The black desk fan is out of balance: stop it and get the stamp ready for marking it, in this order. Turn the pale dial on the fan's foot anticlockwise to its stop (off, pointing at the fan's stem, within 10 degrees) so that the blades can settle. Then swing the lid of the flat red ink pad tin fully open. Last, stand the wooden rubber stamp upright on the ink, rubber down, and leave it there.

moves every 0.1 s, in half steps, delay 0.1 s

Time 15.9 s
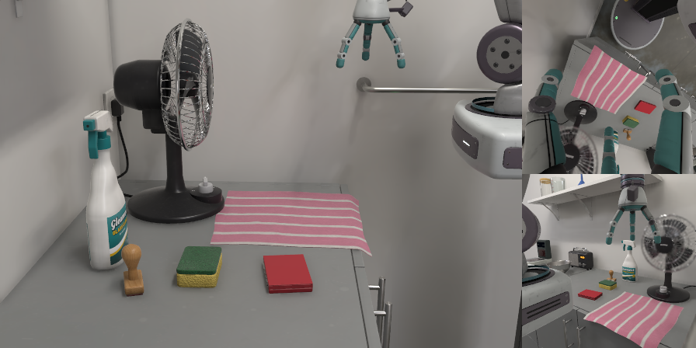C518 R557544580499600501493500400120t500431623i559534623m441534623e600463550

R499500502
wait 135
R502506501
R502520501e500518500
R499532502e500536500
R499536502e501542498
R499528502e501532498
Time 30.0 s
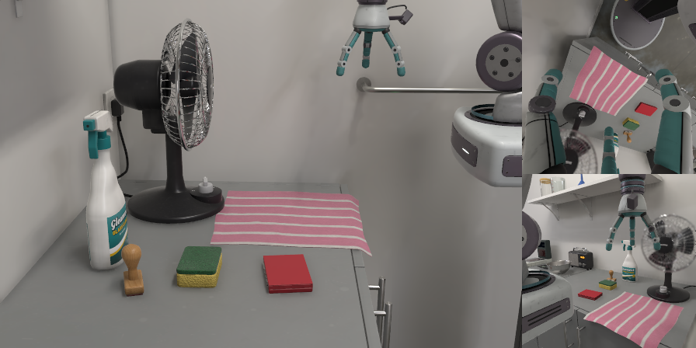C518 R557550580499600501493500400120t500431623i559534623m441534623e600468550

hold
hold
hold
hold
hold
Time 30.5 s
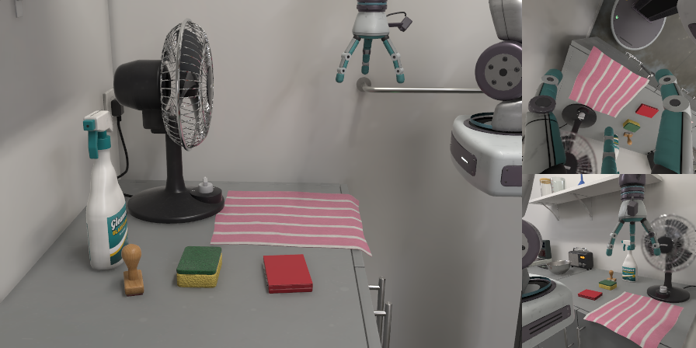C518 R557551580499600501493500400120t500431623i559534623m441534623e600470549

hold
hold
R481514501503508506500t500511500i490494500m510494500
R460528498508518514500t500512500
R437542497510530522500t500511500i491495500m509495500
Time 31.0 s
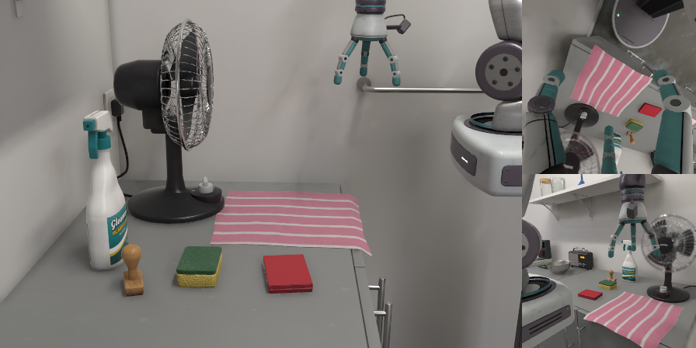C518 R553554580495600503487503401106t500440624i552530624m448530624e598470550

R424552496510538531500t500507499i491495499m509495499
R415558495509542537500t500506500i491495500m509495500
R413558494505542540500t500505500i491495500m509495500
R415556495501542539500t500506500i490494500m510494500
R416556494495542541500t500507500i490494500m510494500
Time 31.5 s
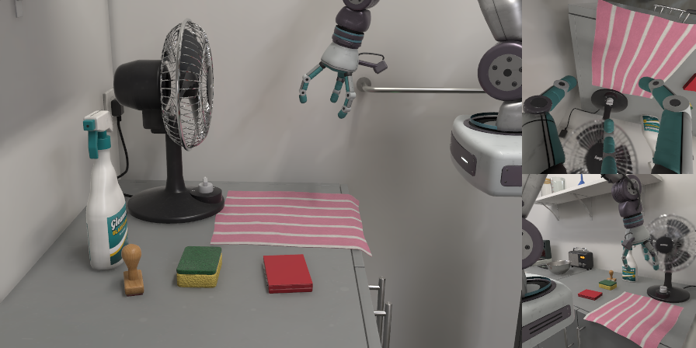C518 R532568579469594515452498412081t500450623i539523623m461523623e586475553

R419556493492542542500t500508500i490494500m510494500
R421554494490540542500t500508500i490494500m510494500
R421554494485538542500t500508500i489494500m511494500
R421554494482536543500t500509500i489494500m511494500
R422554495480534544500t500512500i489494500m511494500
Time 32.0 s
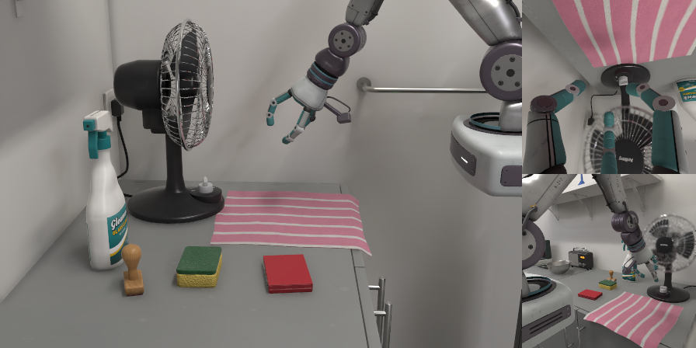C518 R508583578441578522430464438046t500464623i523513624m477513624e568486556

R424552496477532544500t500512500i489494500m511494500
R427550495475532543500t500513500i495497500m505497500
R431548495475528541500t500513499i495497499m505497499
R445540496477520533500t500505499i495497498m505497498
R460530498483514525500t500511495i482490490m518490490
